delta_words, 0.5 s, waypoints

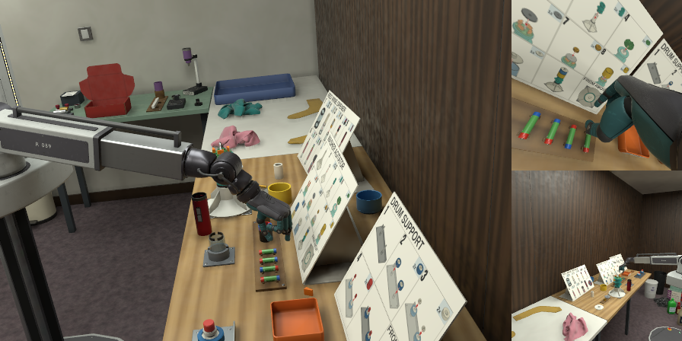R -12 685 1243, 0 100 -1, 98 0 -19, 15, tips 15 24 121, 15 71 123, 7 36 86, -9 31 79, -18 33 70. Base. Camera 1555, -4 37 93, 99 10 0

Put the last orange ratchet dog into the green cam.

R right 52 down 58 near 117 tipaway 1 cw 28t500500500i500500500m500500500r500500499l501500500
